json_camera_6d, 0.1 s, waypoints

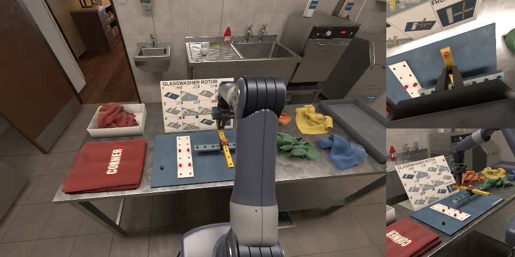R 147 -9 838, 0 70 71, 100 -6 7, 13. Base. Head -6 45. Camera 706, 0 -71 -71
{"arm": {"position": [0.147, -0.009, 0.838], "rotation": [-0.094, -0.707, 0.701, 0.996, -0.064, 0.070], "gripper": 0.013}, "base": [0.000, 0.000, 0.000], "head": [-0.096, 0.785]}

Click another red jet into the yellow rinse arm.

{"arm": {"position": [0.147, -0.002, 0.845], "rotation": [-0.099, -0.705, 0.702, 0.995, -0.071, 0.069], "gripper": 0.000}, "base": [0.000, -0.001, 0.000], "head": [-0.104, 0.785]}
